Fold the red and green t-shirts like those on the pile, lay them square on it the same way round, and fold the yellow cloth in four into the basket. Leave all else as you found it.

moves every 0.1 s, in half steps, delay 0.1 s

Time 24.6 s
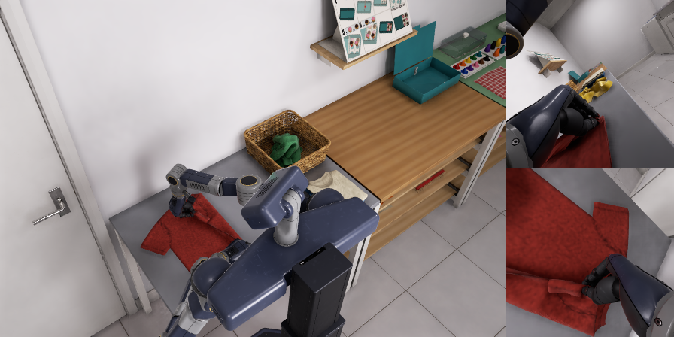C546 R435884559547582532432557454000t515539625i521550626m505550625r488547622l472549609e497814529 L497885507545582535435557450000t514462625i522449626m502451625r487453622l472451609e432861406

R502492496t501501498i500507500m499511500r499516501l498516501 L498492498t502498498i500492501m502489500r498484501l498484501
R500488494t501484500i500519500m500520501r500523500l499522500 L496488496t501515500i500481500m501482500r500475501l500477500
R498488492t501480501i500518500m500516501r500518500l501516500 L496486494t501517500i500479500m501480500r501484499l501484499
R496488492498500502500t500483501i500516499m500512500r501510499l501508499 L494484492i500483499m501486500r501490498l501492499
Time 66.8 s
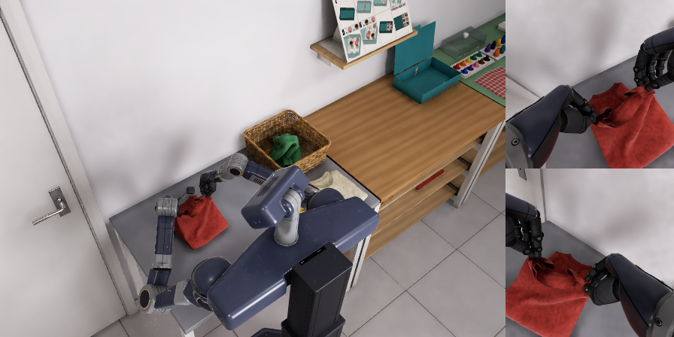C546 R452861566481596477430503571000t516544622i520559626m503557625r488552621l472553609e551844546 L424861543526595515558497419000t515454623i521449626m506451625r487453622l472451610e419850445

R479526525498506502500 L477526525502494498500
R479526525498504502500 L477526523502496498500
R481528525498504502500 L479528523502496498500
R481530523 L481528523
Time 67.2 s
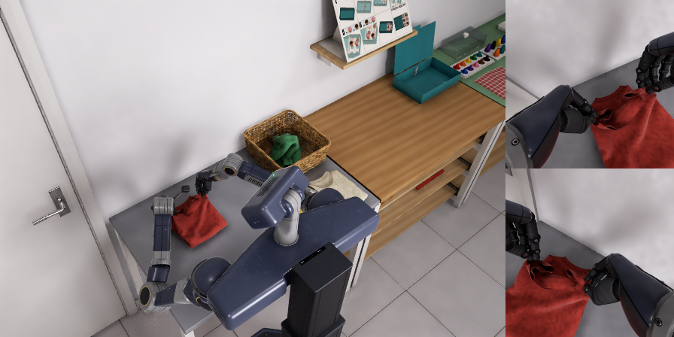C546 R447867572479595476432504573000t516544622i520559626m503557625r488552621l472553609e547844546 L419867549527595517561497421000t515454623i521449626m506451625r487453622l472451610e419849447

R481530523500502502500 L481530521500498498500
R483530523 L481530521
R483530521 L483532521
R483532519 L483532519
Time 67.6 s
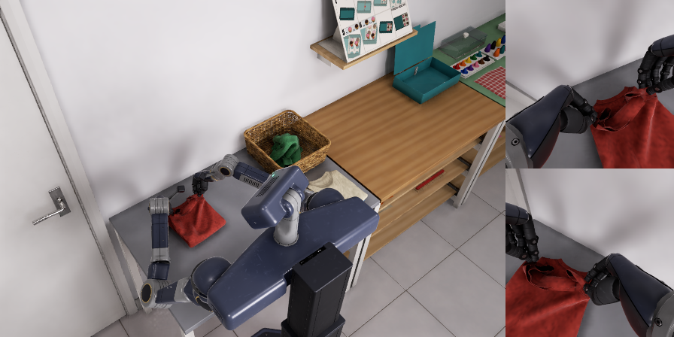C546 R442875578478594475433504574000t516544622i520559626m503557625r488552621l472553609e543844545 L414875555528595517562496421000t515454623i521449626m506451625r487453622l472451610e420849450

R485530517 L485528517
R487524514 L487524514
R492516510 L492518510
R498510504 L498510504
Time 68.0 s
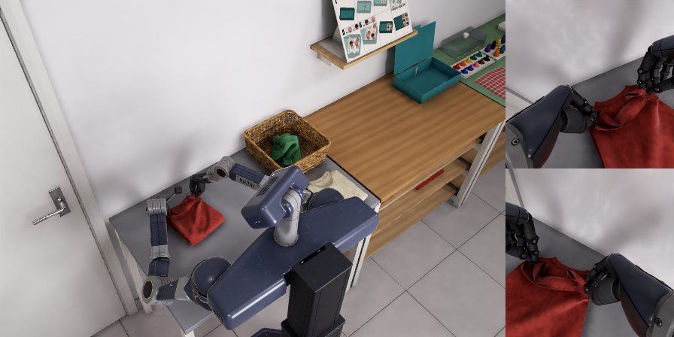C546 R439881581478594475433504574000t516544622i520559626m503557625r488552621l472553609e540844545 L411881558528595517562496421000t515454623i521449626m506451625r487453622l472451610e421849452

R500504500 L500502502
hold
hold
hold
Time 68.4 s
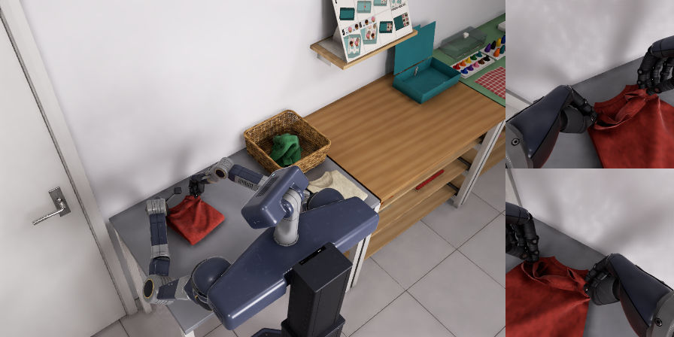C546 R438882582478594476433503574000t516544622i520559626m503557625r488552621l472553609e540844544 L411882559528595517562496421000t515454623i521449626m506451625r487453622l472451610e421849452

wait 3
R502498498 L502500498
hold
hold
R502498500
hold
R502498498498500498500 L500498498
L498498500498498498500
R498498496498498498500 L494498502496498496500
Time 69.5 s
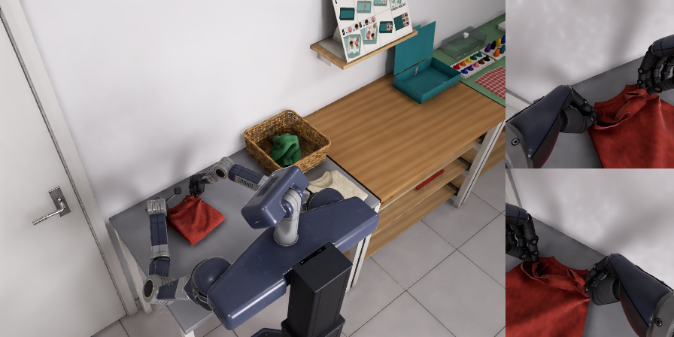C546 R439882582479594475433505574000t516544622i520559626m503557625r488552621l472553609e539843545 L411882559528594517562496421000t515454623i521449626m506451625r487453622l472451610e421849452

R498498496496498496500 L492500502494498496500
R498500498494498494500 L490500502492496494500
R496500496492496494500 L490498504492496494500
R496498496494496494500 L490498504492496494500
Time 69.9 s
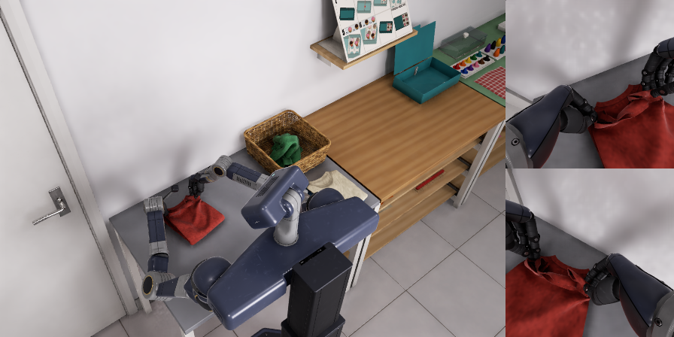C546 R438882581482594471432509573000t516544622i520559626m503557625r488552621l472553609e536841545 L409882559532594513563489423000t515454623i521449626m506451625r487453622l472451610e420845456

R498498496496496496500 L492498504492498494500
R500498496496498498500 L496500502
R502498498498500498500 L498498500498498498500
hold
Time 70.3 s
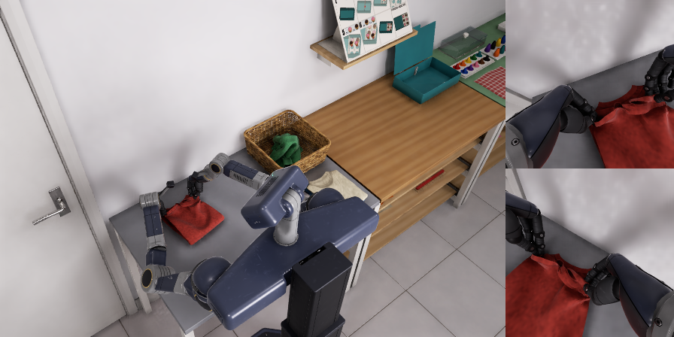C546 R437882581486594468431514571000t516544622i520559626m503557625r488552621l472553609e534839546 L407882560535593509564483425000t515454623i521449626m506451625r487453622l472451610e420843459

hold
hold
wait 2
Rt503523488i500482493m501491496r499501500l500502500 Lt504474486i498518492m499506496r500498500l500498500
R500498500t501507496i500493497m501499498r499508501l500507500 L500498500t502493496i499502499m499496500r499489501l499492501
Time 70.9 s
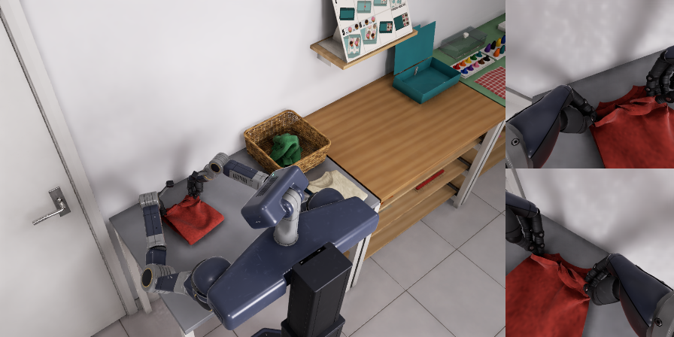C546 R437882581486594468431514571000t516543622i522559626m503557626r487552621l472554609e534839546 L407882560535593509564483425000t514454623i521448626m505451624r487452622l472450610e420843459

Rt499488501i500506499m501509499r500511500l500512500 Lt501515502i500489500m499486501r500481500l499479501
Rt499481503i499511500m501512500r501514500l500512500 Lt501522502i500485500m499481501r500481499l500482500
Rt499480503i500512501m500511501r500511500 Lr501488499l501490499
Rt499489501i500506500m500505500r500507500l500508500 Li500491499m500492500l501495499
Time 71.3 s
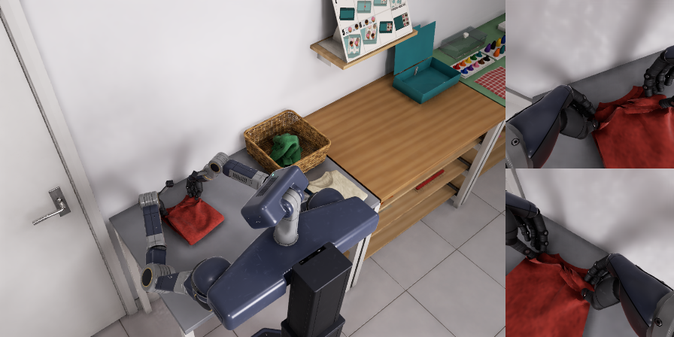C546 R437882581486594468431514571027t515527624i521568625m504569625r488567622l472567609e534839546 L407882561535593509564483425023t515472625i521434626m504434625r487432621l472431610e420843459

Rt500497500i500501500m500501500 Ll501497499
hold
Rt500501500
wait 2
R500496500 L500496500
R498494502 L498494502
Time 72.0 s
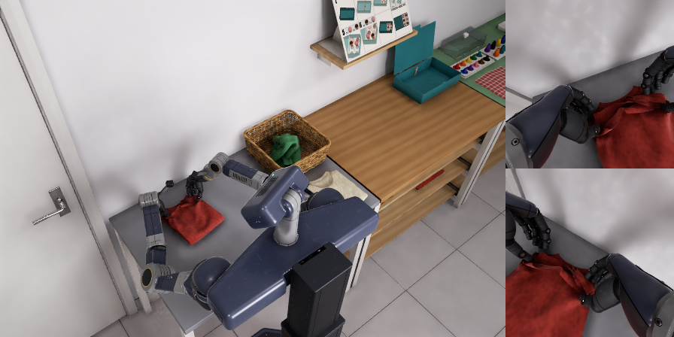C546 R437882581486594468431514571030t515524624i521569625m504570625r488570622l472572609e534839546 L407882561535593509564483425030t515476625i521431625m504431625r488430622l473428609e420843459

R498494504e494486506 L496494504500500502500
R498494504502498502500 L496494502502502504500
R500492502506498504500 L498492502506502506500
R500494500508498506500 L500494500508502508500
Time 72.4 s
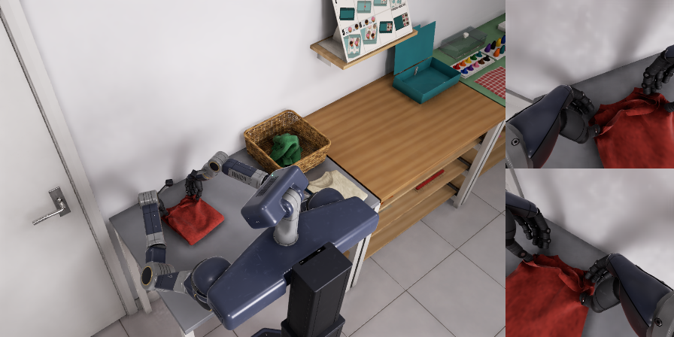C546 R436881582486594469430513570030t515524624i521569625m504570625r488570622l472572609e534838547 L406881562534594510564485425030t515476625i521431625m504431625r488430622l473428609e420842459

R500496498510498508500 L502496498510502510500e496508488
R502496498510498506500 L502496498510502510500
R502498498510498506500 L500496498508502510500
R502498500510498506500 L502498498508502508500
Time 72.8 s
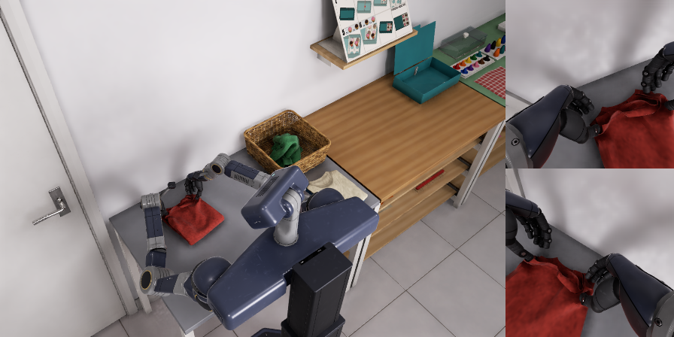C546 R436880582481595475429504570030t515524624i521569625m504570625r488570622l472572609e537840546 L406880562527595516564495423030t515476625i521431625m504431625r488430622l473428609e419844456

R502498498508498506500 L502498496508502508500
R502498496508498506500 L502498496508502508500
R502496496508498506500 L504498498508502508500
R502498498506498504500 L504498498506500506500
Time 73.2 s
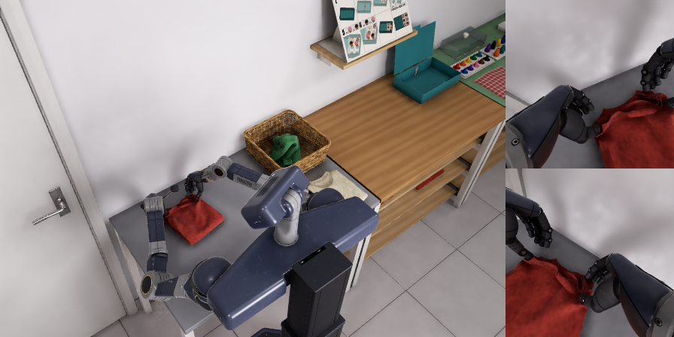C546 R436880583477595481428496569030t515524624i521569625m504570625r488570622l472572609e540843545 L405880562521596521563503422030t515476625i521431625m504431625r488430622l473428609e420847453

L502498498504500504500
R502500498502500502500
hold
hold
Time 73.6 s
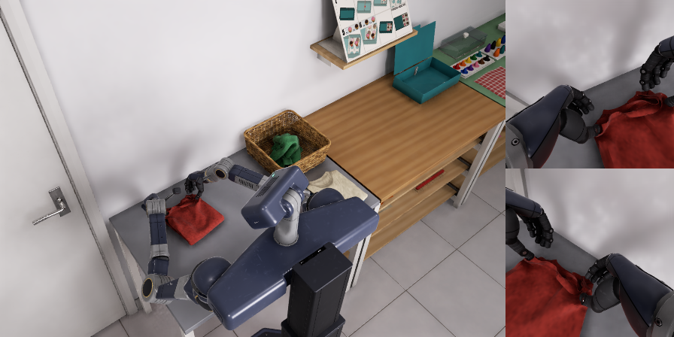C546 R436880583475595483427493568030t515524624i521569625m504570625r488570622l472572609e541844545 L406880562519596523562507422030t515476625i521431625m504431625r488430622l473428609e421848452

hold
R502496496 L504498496502500502500
R502494492502498502500 L506496494502502502500
R502494488506496502500 L512496490502504504500
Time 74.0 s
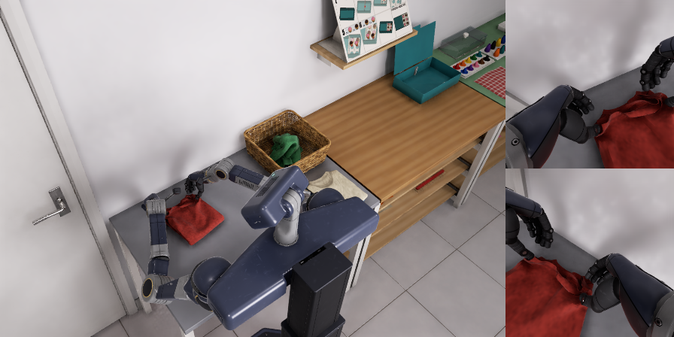C546 R436880582475595483427493568030t515524624i521569625m504570625r488570622l472572609e541844544 L406880562518596524562508422030t515476625i521431625m504431625r488430622l473428609e421849451

R503496484508496504500 L520494489506504506500
R503498478512494506500 L526496489508506510500
R501502476516492509500 L528500489509508514500
R501512478516494507500 L524510495509506516500
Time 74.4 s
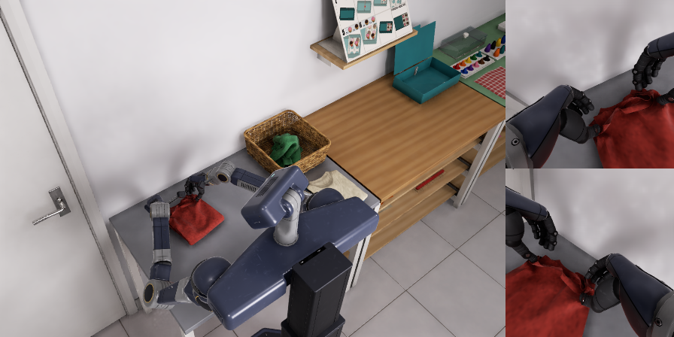C546 R436879579472595489425485564030t515524624i521569625m504570625r488570622l472572609e545848542 L410879560513595527558515420030t515476625i521431625m504431625r488430622l473428609e423853447

R499520486514496507500 L514518499507504514500
R492516502508496504500 L502514508
R485508515 L489508516
R483502521 L483502519e487482518
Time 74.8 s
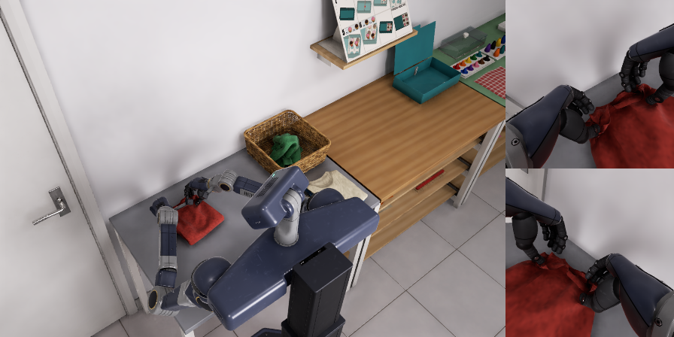C546 R434883579469595496423477560030t515524624i521569625m504570625r488570622l472572609e545850541 L411883562506595531555523419030t515476625i521431625m504431625r488430622l473428609e425855447

R483502521 L485502517e487482518
R483502521 L485500515
R485500521 L485500515
R485500521 L485500515
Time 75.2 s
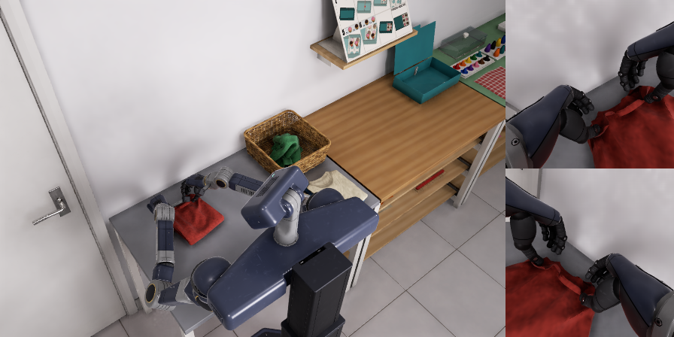C546 R431884583469595496423478560030t515524624i521569625m504570625r488570622l472572609e540847542 L408883565507595531554522419030t515476625i521431625m504431625r488430622l473428609e423851450

R483500521 L485502515
R483500521 L485500515
R483500521e472474507 L487500514
R483500521 L490500512
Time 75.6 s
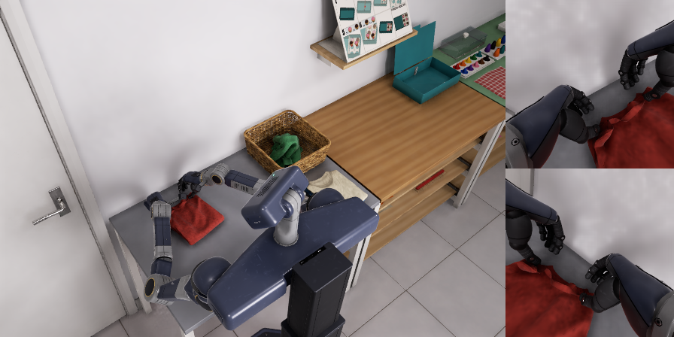C546 R427884588469595496423478560030t515524624i521569625m504570625r488570622l472572609e534842544 L404884569507595531554522419030t515476625i521431625m504431625r488430622l473428609e422849454

R485496519 L486496509
R492486510 L486488505
R498478502 L490478502
R504470498 L492472498
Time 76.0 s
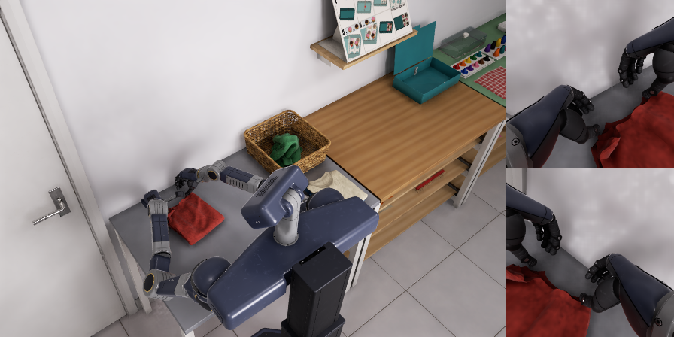C546 R424883592469595496423478560030t515524624i521569625m504570625r488570622l472572609e531839545 L401882571507595531555522419030t515476625i521431625m504431625r488430622l473428609e421846456

R506470496 L494470496
R506472496 L496474496
R504476496 L498478496
R504482496 L498484496
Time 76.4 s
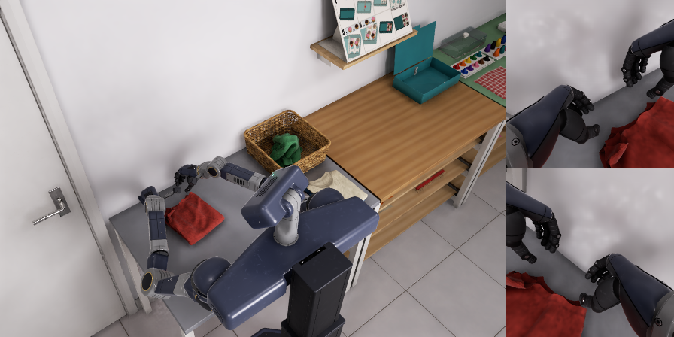C546 R424877592469595496423477560030t515524624i521569625m504570625r488570622l472572609e532838546 L400877571506595531554523419030t515476625i521431625m504431625r488430622l473428609e420845455

R504490496 L498490498
R502494498 L500494498
R502496498
hold
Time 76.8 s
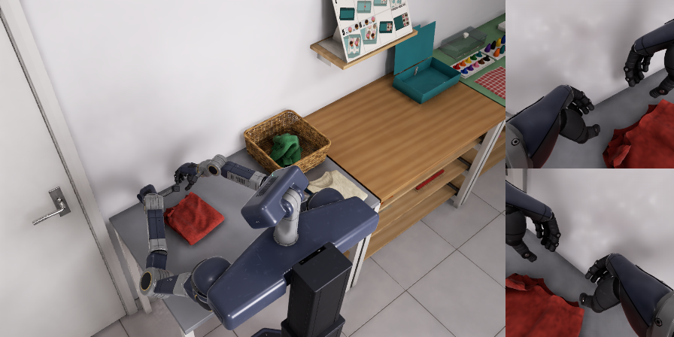C546 R425875592469595496423478560030t515524624i521569625m504570625r488570622l472572609e533838546 L399875571506595531554523419030t515476625i521431625m504431625r488430622l473428609e419844455

hold
R502498494500502500500t500496500i500504500m500504500r500505500l501504500 L500496494500502500500
R504496488500502498500t500487500i500513500m500512500r500512500l501512500 L499494486498504502500
R507492478500504494500t500480500i500520500m500517500r500520500l501516500 L497490476496504502500
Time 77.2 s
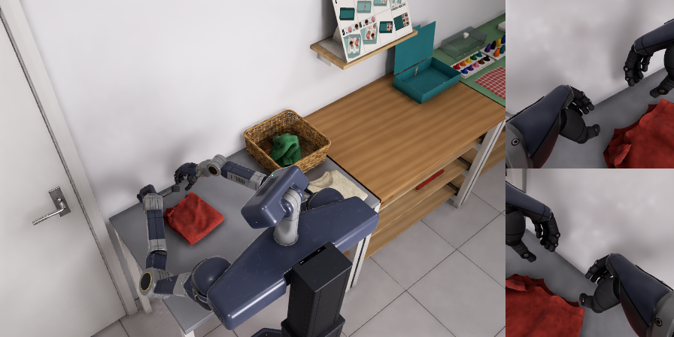C546 R425875591469595496424478561040t515519624i521575626m504575625r488575622l473578610e533838546 L399875569506595530553522418030t515476625i521431625m504431625r488430622l473428609e419844454

R509490470500506492500t500475500i500524500m500520501r500520501l500518497 L493488466492504502500
R509490464498508490500t500476498i500524498m500523500r500522500l500515495 L490484456492506502500e481494475
R512490460498508490500t500484498i500515498m500519499l499514494 L490482452492508504500e479492471
R512490460500508490500m500511499r500510499 L490484450490508504500
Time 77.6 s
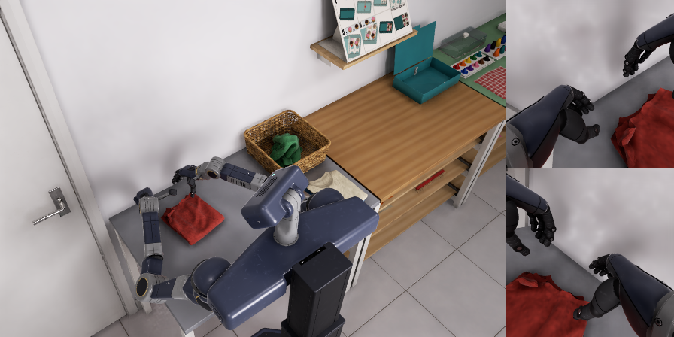C546 R427873584476597497426483565096t515490623i521605624m504603626r487602622l473599605e534839546 L397872560506597525549519415030t515476625i521431625m504431625r488430622l473428609e415844449

R511492462498510488500e496494502 L492484448490508502500
R511494462498508490500e494492504 L492484448492508502500
R511494464500506490500 L492486448492508502500
R511498464498506490500 L494488448492510502500
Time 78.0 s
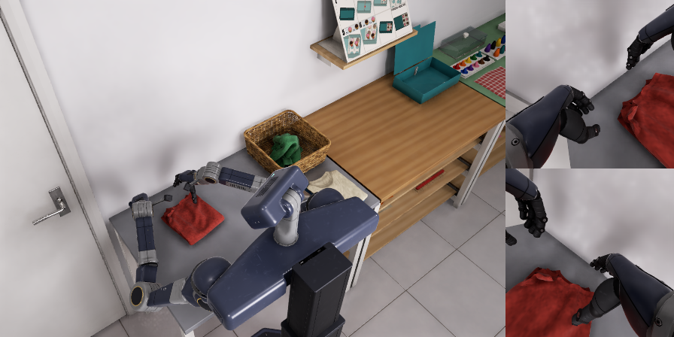C546 R430872576483599498429489570096t515488623i521606624m504606625r487607622l472602603e534838546 L394869549505598518544514411030t515476625i521431625m504431625r488430622l472428609e413844441

R509498464498506492500 L494488448492510502500
R511498466498506492500 L494488448494508500500
R511500466500506492500 L496488448496508500500
R511502464500504492500 L496490446496510500500
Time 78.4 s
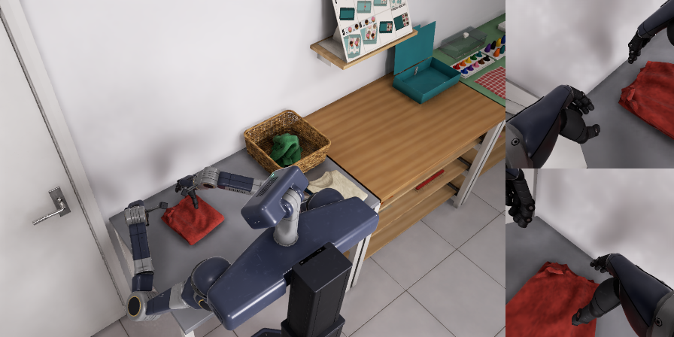C546 R432872568490599498433494574096t515488623i521606624m504606625r487607622l472603603e533839545 L393866536505599513537510408030t515476625i521431625m504431625r488430622l473428609e412845434

R513504464498504492500 L496490446496510500500
R513506464498506494500 L496492446496510498500
R511508466500504494500 L498492446496510498500e495498466
R511510470500504494500 L500492446496510498500
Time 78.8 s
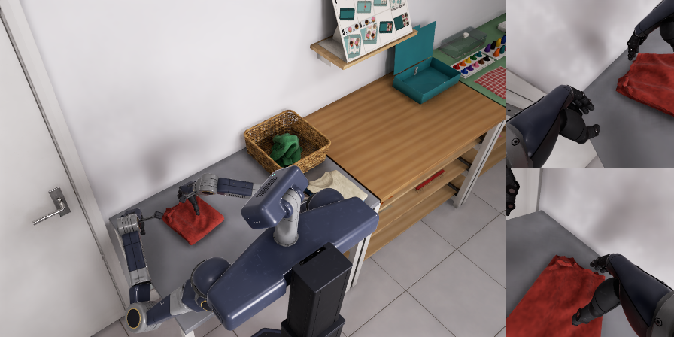C546 R434874560494600498435498576096t515488623i521606624m504606625r487607622l472603603e532841544 L392865524507599510530507405030t515476625i521431625m504431625r488430622l473428609e412846425

R511512472500504494500e494500498 L500492446496510498500
R509514478 L502492448496510498500
R506516488500502498500 L504492448494510498500
R504524494 L506492446494508498500
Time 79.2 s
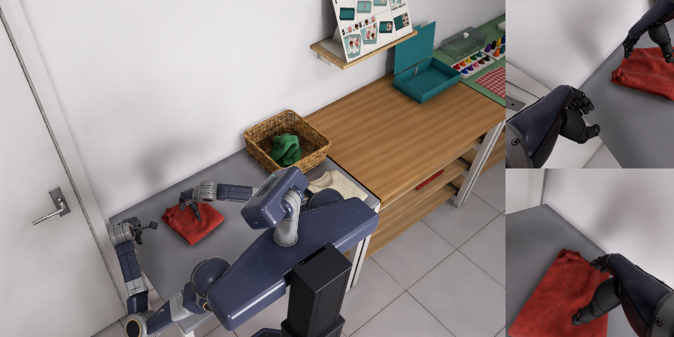C546 R436877557497600498436499577096t515488623i521606624m504606625r487607622l472603603e532842543 L392864514509599507524504403030t515476625i521431625m504431625r488430622l473428609e413847418

R502530498 L508492446496508500500
R502536498 L508492452496506500500
R502536500 L510494460496506498500
R504528500 L507496472496504498500
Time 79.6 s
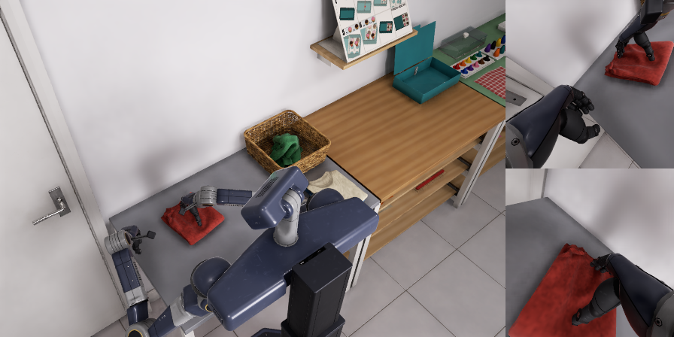C546 R436884556497600498437500577096t515488623i521606624m504606625r487607622l472603603e533845541 L393862503510599504519502402030t515476625i521431625m504431625r488430622l473428609e415848412

R504516500 L505496484
R504506500500500500500 L504498494
R502502500 L504498498
hold
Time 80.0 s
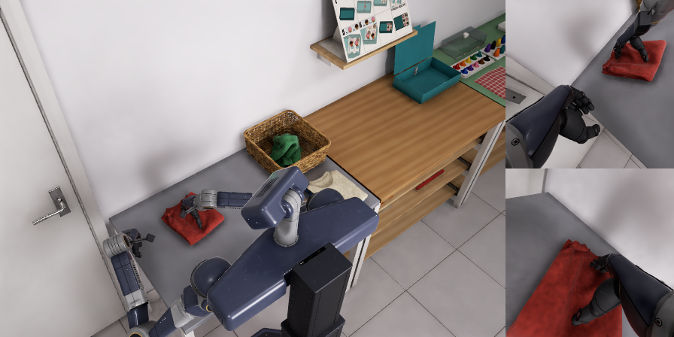C546 R436887556497600498437500577096t515488623i521606624m504606625r487607622l472603603e533846541 L394862501511599502518500402030t515476625i521431625m504431625r488430622l473428609e415848411

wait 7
L504498500
hold
hold
hold
R502502500
R502504500
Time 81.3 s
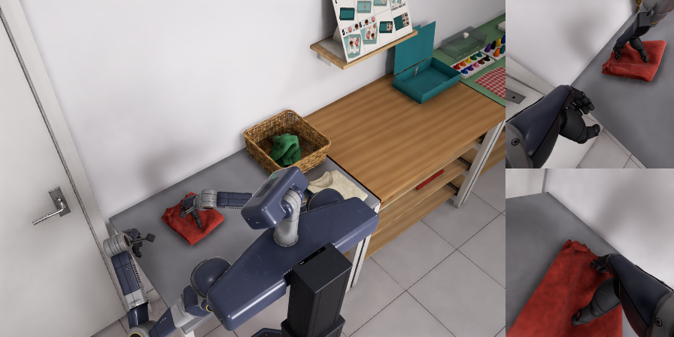C546 R436887556497600498437500577096t515488623i521606624m504606625r487607622l472603603e533846541 L394862501511599502518500402030t515476625i521431625m504431625r488430622l473428609e415848411

R502504498
hold
hold
R502502500
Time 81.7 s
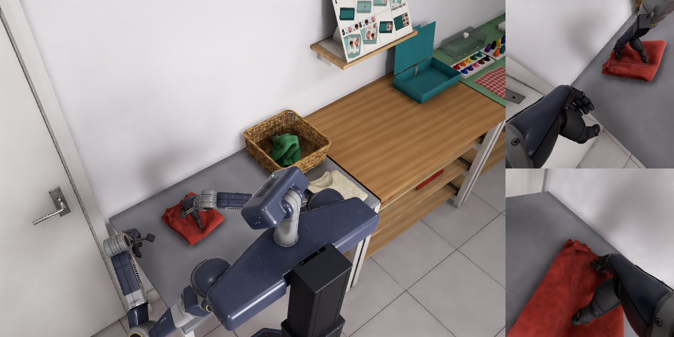C546 R436887556497600498437499577096t515488623i521606624m504607625r487607622l472603603e533846540 L394862501511599502518500402030t515476625i521431625m504431625r488430622l473428609e415848411

hold
hold
R504502498
hold
R502504500
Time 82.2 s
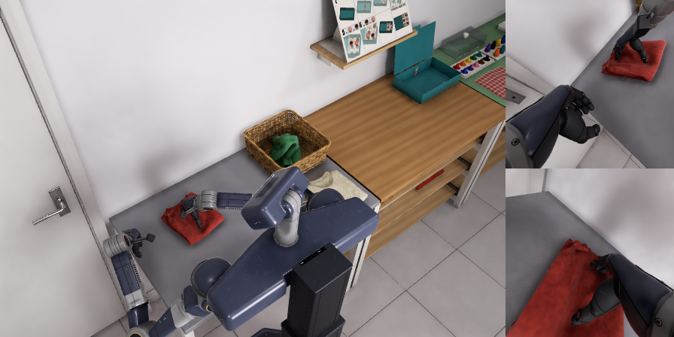C546 R436888556497600498437499577096t515488623i521606624m504607625r487607622l472603603e533846540 L394862501511599502518500402030t515476625i521431625m504431625r488430622l473428609e415848411

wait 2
Rm501500500
hold
Rt501501499
Rt501502500
Rt501503500
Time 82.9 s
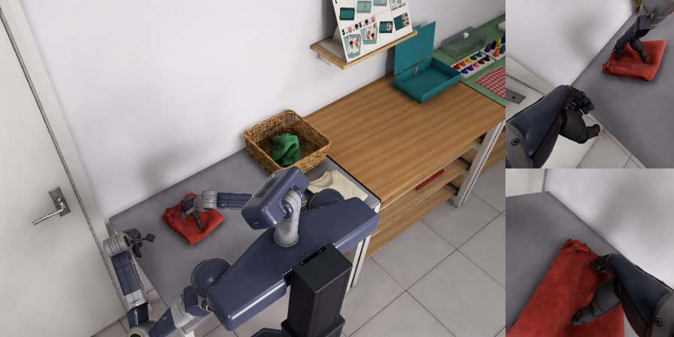C546 R436888556497600499437499577096t515488622i521606624m504607625r487607622l472603603e533846540 L394862501511599502518500402030t515476625i521431625m504431625r488430622l473428609e415848411

R504502498498496500500t501504501
R504500496498494500500m500499501r500501500
R506500494498490500500i500499500m500499501
R508502492498486498500
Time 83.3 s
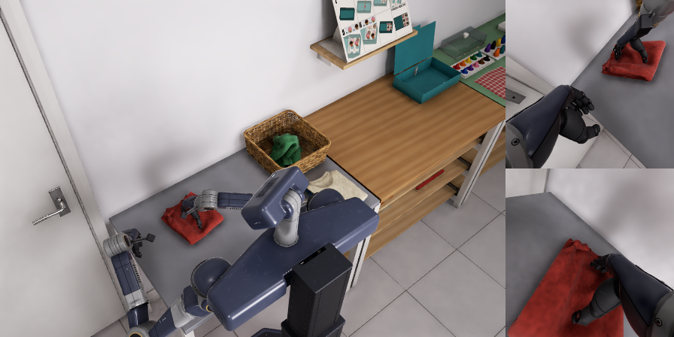C546 R436888556497600498433499574096t516491623i521606624m504607625r487608622l472603603e534847540 L394862501511599502518500402030t515476625i521431625m504431625r488430622l473428609e415848411

R510502492498482498500
R512502490498480500500t499501500i500498500r501499500
R512502490498480500500i500497501
R510502488500478500500i500496501m500498500
